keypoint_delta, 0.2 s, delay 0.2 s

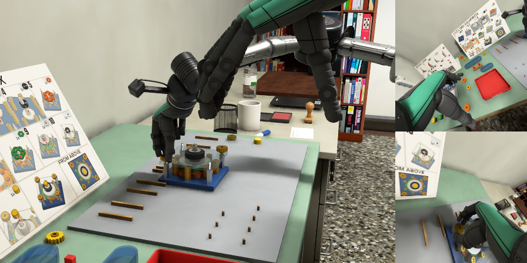R -68 330 946, 0 100 0, -40 0 92, 26, tips 16 27 124, 23 69 125, 6 68 125, -10 40 65, -21 39 59. L 73 102 434, 0 100 0, 98 0 -22, 96, tips 15 12 123, 21 -106 124, 4 -106 125, -13 -107 122, -28 -104 102. Base. Camera 408, 0 28 96, 100 -1 0

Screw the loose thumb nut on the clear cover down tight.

R501501501522499527481499472t500502500i500494500m500496500r500500501l500500501 L500500500501499501501499501 B500500500
